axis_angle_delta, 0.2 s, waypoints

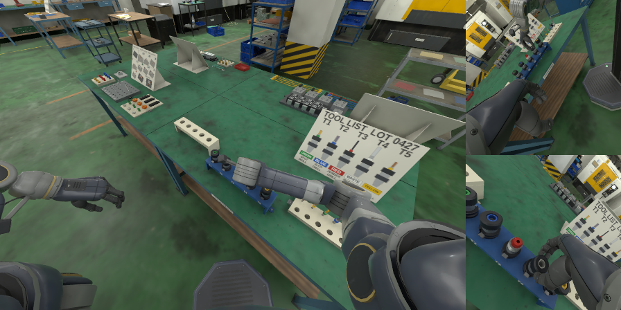R 451 -120 144, 0 0 -100, 81 -58 0, 35, tips 15 22 124, 24 72 125, 6 72 125, -10 43 56, -22 42 51. L 340 374 225, 0 0 -100, -25 97 0, 40, tips 15 -19 124, 24 -74 125, 7 -74 125, -10 -40 66, -21 -39 60. Base. Camera 110 -6 713, 64 -6 -77, -9 -100 0

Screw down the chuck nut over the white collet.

right position: 0.0 0.1 0.0; rotation: 0.00 0.00 1.00 29.7; gripper: 4.6; thumb: 0.0 -0.6 0.0; index: 0.0 0.5 0.0; middle: 0.0 0.5 0.0; ring: 0.0 -0.1 0.1; little: 0.0 0.0 0.0
left position: 0.0 0.0 0.0; rotation: 0.63 -0.77 -0.05 0.4; gripper: 4.0; thumb: 0.0 0.0 0.0; index: 0.0 0.0 0.0; middle: 0.0 0.0 0.0; ring: 0.0 0.0 -0.1; little: 0.0 0.0 0.0
base: 0.0 -0.1 0.0
